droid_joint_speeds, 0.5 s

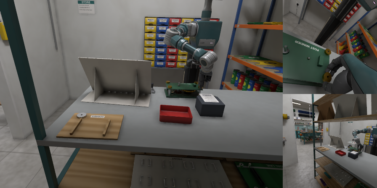R joints 83 33 -102 67 -59 94 54, 521 -152 84, 1 1 -100, -92 40 -1, 20, tips 15 27 124, 24 63 126, 6 61 125, -10 42 57, -21 41 52. Torso joints 764. Base. Camera 1528 -601 455, -92 5 -39, 5 100 2

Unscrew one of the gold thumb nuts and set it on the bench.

[0.21, -0.27, -0.34, 0.30, -0.65, 0.29, -1.43, 0.95, 0.000, 0.004, -0.001, -0.002, -0.002, -0.002, 0.000, -0.001, -0.001, 0.000, -0.002, 0.000, -0.001, 0.001, 0.003, -0.008, 0.000, 0.000, 0.000]
